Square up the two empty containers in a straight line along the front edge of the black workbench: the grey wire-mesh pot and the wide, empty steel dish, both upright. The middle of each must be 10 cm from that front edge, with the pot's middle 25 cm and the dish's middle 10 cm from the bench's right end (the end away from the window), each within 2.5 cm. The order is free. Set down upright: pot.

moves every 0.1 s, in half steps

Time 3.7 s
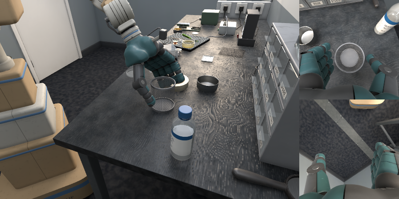C536 R342546259499600501592501540157t500404681i543593684m514593684r486593684l457593684e301507326 L507582382546584472449500414114t500571681i543431684m514431684r486431684l457431684e450527480

hold
L498494504500500500500
hold
L499496501
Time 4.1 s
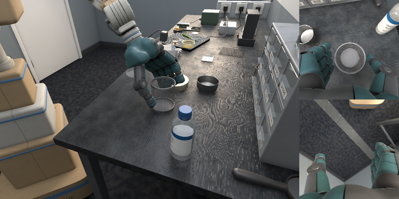C536 R342546259499600501592501540157t500404681i543593684m514593684r486593684l457593684e301507326 L507583383546585473450500414114t500571681i543431684m514431684r486431684l457431684e450527479

Lt500498500i500502500m500502500r500502500l500502500
Lt500492500i500508500m500508500r500508500l500508500
Lt500489500i500511500m500511500r500511500l500511500
Lt500488500i500511500m500511500r500511500l500511500
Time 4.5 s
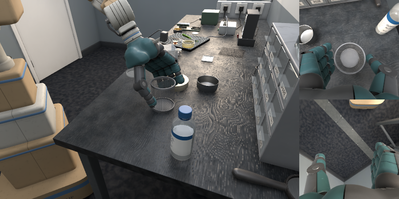C536 R342546259499600501592501540157t500404681i543593684m514593684r486593684l457593684e301507326 L507583382546585473450500414104t500567681i543437684m514437684r486437684l457437684e450527479

Lt500489500i500511500m500511500r500511500l500511500
Lt500488500i500511500m500511500r500511500l500511500
Lt500488500i500511500m500511500r500511500l500511500
Lt500494500i500503500m500503500r500503500l500503500
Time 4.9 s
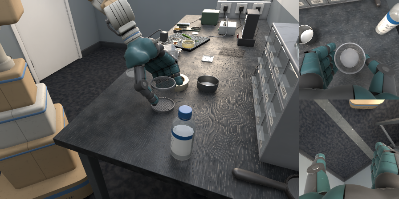C536 R342546259499600501592501540157t500404681i543593684m514593684r486593684l457593684e301507326 L507583382546585473450500414080t500555681i543450684m514450684r486450684l457450684e450527479

Li500501500m500501500r500501500l500501500
Lt500496500i500502500m500502500r500502500l500502500
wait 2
Lt500496499i500502499l500502499
Lm500502499r500502499
hold
R497496503 L499494501i500502500m500502500r500502500l500502500
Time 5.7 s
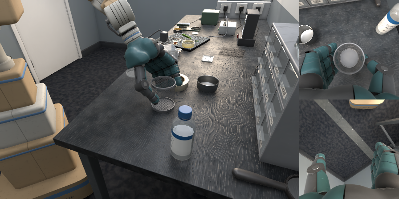C536 R342546259499600501592501540157t500404681i543593684m514593684r486593684l457593684e301507326 L507583382546585473450500414073t500551680i543453683m514452683r486452683l457453683e450527479

R497486503e506482497 L499484501e500496489
R496472501e506466497 L499468501e499482487
R496456501e506450497 L497454500e500468489
R497446503e507444496 L496444501e503460489
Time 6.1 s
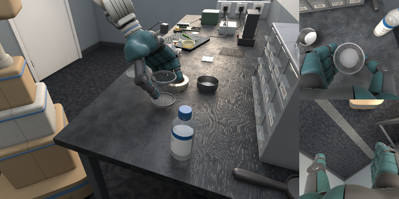C536 R342539259499600501592501540157t500404681i543593684m514593684r486593684l457593684e301502325 L507576382546585473450500414073t500551680i543453684m514453684r486453684l457453684e450522479

R497448503e509446497 L497446503e502462490
R497454503e509448497 L499454501e499466487
R496460501e507450499 L499458501e496468487
R497460503e507450499 L497456500e497466489
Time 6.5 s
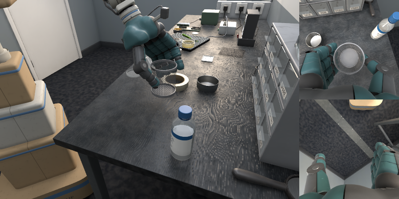C536 R342530259499600501592501540157t500404681i543593684m514593684r486593684l457593684e301493325 L507567382546585473450500414073t500551680i543453684m514453684r486453684l457453684e450513479

R497464503e507452499 L496460501e495470489
R497474503e507460502 L497474503e490480487
hold
hold
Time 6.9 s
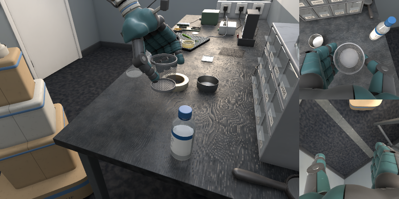C536 R342526259499600501592501540157t500404681i543593684m514593684r486593684l457593684e301486326 L507563382546585473450500414073t500551680i543453684m514453684r486453684l457453684e449507479

R497500503
hold
hold
L476478509500506500500
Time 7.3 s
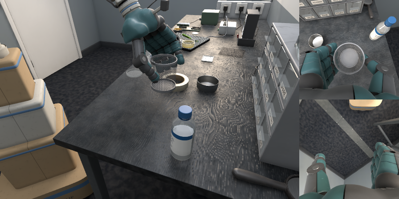C536 R342526259499600501592501540157t500404681i543593684m514593684r486593684l457593684e301487326 L507563382545585473449499414073t500551680i543453684m514453684r486453684l457453684e449507479

L453466517500512500500
L436482525501520499500
L429510529501526499500
L427530531500532500500
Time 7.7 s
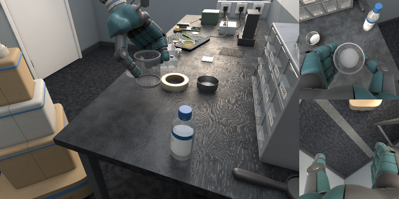C536 R342526259499600501592501540157t500404681i543593684m514593684r486593684l457593684e301487326 L493562388541585466436501423073t500551680i543453684m514453684r486453684l457453684e447504489

L430536528499534501500
L430536528500536500500
L430534528500536500500
L434538527501530501500
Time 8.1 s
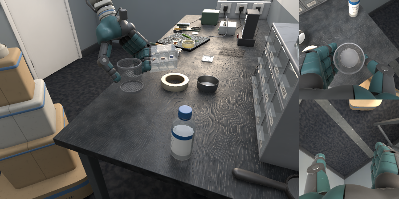C536 R342526259499600501592501540157t500404681i543593684m514593684r486593684l457593684e302486326 L478571393531585457418501443073t500551680i543453684m514453684r486453684l457453684e438505501

L441542523501526501500
L457542516500518500500
L474540511499510501500
L484532507
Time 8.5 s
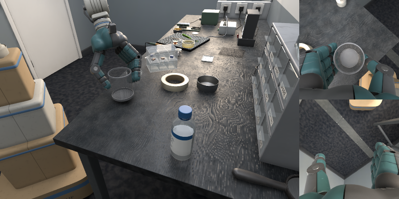C536 R342526259499600501592501540157t500404681i543593684m514593684r486593684l457593684e302486326 L470581396526585453412500453073t500551680i543453684m514453684r486453684l457453684e428510504

L493524504
L496510501500500500500
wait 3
L499496501t500498500i500501500m500501500r500501500l500501500
Lt500501500i500499500m500499500r500501500l500499500
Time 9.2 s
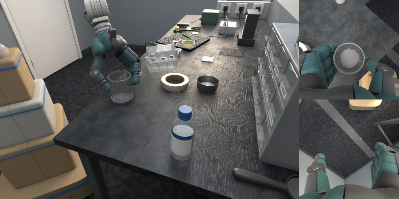C536 R342526259499600501592501540157t500404681i543593684m514593684r486593684l457593684e302486326 L470583396525585453412500453073t500551680i543453684m514453684r486453684l457453684e425512504

L499494501r500499500
Lt500502500i500498500m500498500r500498500l500498500
Lt500502500i500497500m500497500r500497500l500497500
L497492503t500503500i500496500m500496500r500496500l500496500
L496470510t500509500i500491500m500491500r500491500l500491500
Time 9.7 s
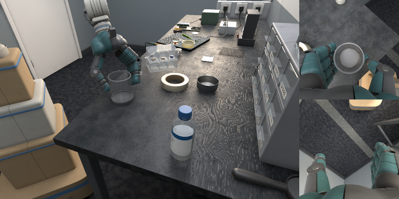C536 R342526259499600501592501540157t500404681i543593684m514593684r486593684l457593684e302486326 L470582397525585453412500453079t500554680i543449684m514449684r486449684l457449684e425511504

L495444518503498500500t500514500i500487500m500487500r500487500l500487500
L511422526504492502500t500518500i500483500m500483500r500483500l500483500
L530416529504488502500
L560432523504484502500
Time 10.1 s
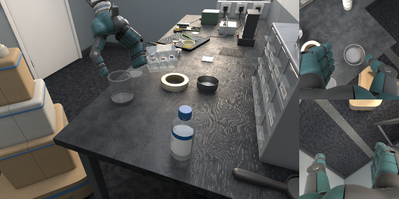C536 R342526259499600501592501540157t500404681i543593684m514593684r486593684l457593684e302486326 L474567402528586457415501447110t500569680i543433684m514433684r486433684l457433684e439495510

L586458515506480503500t500505500
L603480510507478502500
L604496511507478502500
L603506515507478502500
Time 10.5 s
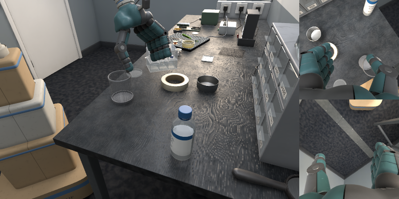C536 R342526259499600501592501540157t500404681i543593684m514593684r486593684l457593684e302486326 L497564404531589467425502434114t500572680i543432684m514432684r486432684l457432684e453482504

L601508519508478500500
L601510519508476500500
L603512518508476500500
L603516515508478500500
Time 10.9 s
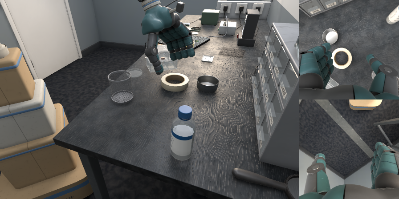C536 R342526259499600501592501540157t500404681i543593684m514593684r486593684l457593684e301487326 L520568408534591478437505422115t500572680i543432684m514432684r486432684l457432684e458486495

L602516514507478499500
L600518512507480499500
L597520512507484499500
L588524508504488499500
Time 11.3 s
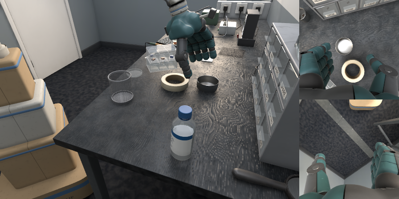C536 R342526259499600501592501540157t500404681i543593684m514593684r486593684l457593684e301487326 L542573410535593487448508415115t500572680i543431684m514431684r486431684l457431684e461492480

L575526509503492497500
L559528507503496497500
L544526505
L520514503
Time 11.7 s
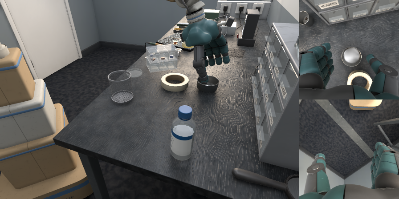C536 R342526259499600501592501540157t500404681i543593684m514593684r486593684l457593684e301487326 L555579411535593488450508414115t500572680i543431684m514431684r486431684l457431684e463495464

hold
hold
hold
hold
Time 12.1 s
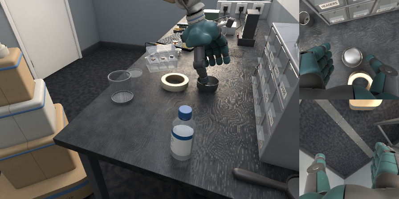C536 R342526259499600501592501540157t500404681i543593684m514593684r486593684l457593684e301487326 L555579411536593489450509414115t500572680i543431684m514431684r486431684l457431684e463495463

hold
L496496501
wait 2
L496494501
hold
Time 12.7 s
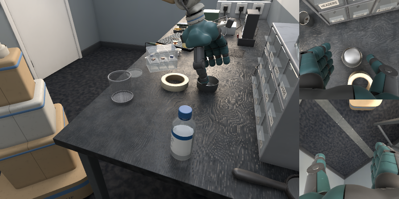C536 R342526259499600501592501540157t500404681i543593684m514593684r486593684l457593684e301487326 L555579411536592489450509414115t500572680i543431684m514431684r486431684l457431684e463495464

L496506501
L493524501
L490538501
L494540500499498499500
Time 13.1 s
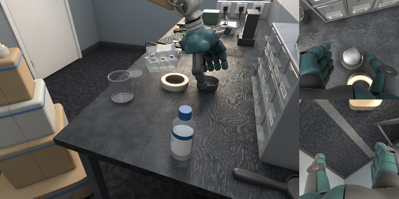C536 R342526259499600501592501540157t500404681i543593684m514593684r486593684l457593684e301487326 L554586411536593489450509414115t500572680i543431684m514431684r486431684l457431684e462497461

L499532499
L499522499
L497512500
hold
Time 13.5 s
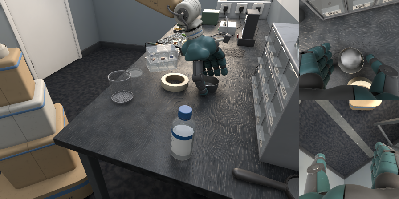C536 R342526259499600501592501540157t500404681i543593684m514593684r486593684l457593684e301487326 L555591411537592489451509413115t500572680i543431684m514431684r486431684l457431684e461499455

hold
Ll500499500
hold
Lt500494500i500505500m500505500r500505500l500505500
Lt500489500i500510500m500510500r500510500l500510500
L494496503t500488500i500511500m500511500r500511500l500511500
